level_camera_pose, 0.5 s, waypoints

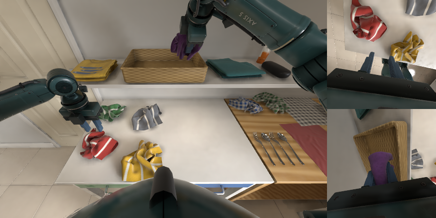R 95 127 492, -1 77 64, 2 64 -77, 23. L -278 373 287, 0 100 1, 100 0 1, 40. Base. Head 0 43. Camera 1433, 0 68 73, 100 0 0
R524532373499577564502564423023 L430593322500600501600500501040 B500500500 E500500

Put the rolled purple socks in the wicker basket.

R524543409500577564500564423022 E501499
